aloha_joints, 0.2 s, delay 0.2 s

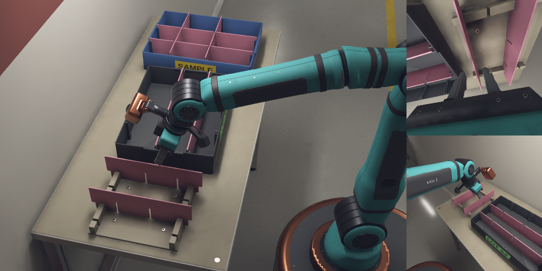R joints -15 -6 110 -6 56 17, 650 132 133, 36 0 -93, 0 100 0, 38. Camera 315 1070 1155, 16 -70 -69, -97 -23 0
[-0.254, -0.110, 1.922, -0.111, 0.970, 0.302, 0.35]

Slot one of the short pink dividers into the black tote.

[-0.251, -0.101, 1.936, -0.112, 0.947, 0.302, 0.35]
